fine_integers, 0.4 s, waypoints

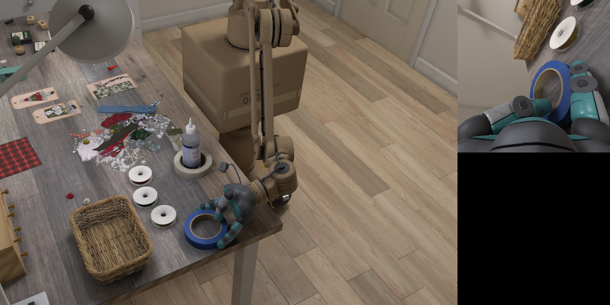R 630 -457 53, -1 -98 -22, 0 22 -98, 84, tips 0 17 94, 61 35 124, -61 35 123. Camera 1290 -807 965, -63 38 -68, 48 88 3
63015,-45733,5322,-183,-24435,19610,8404,0,1673,9372,6068,3503,12407,-6103,3523,12318

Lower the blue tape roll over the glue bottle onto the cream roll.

63005,-45734,11882,-183,-24429,19617,6933,0,1684,9394,4341,2503,12748,-4228,2438,12615
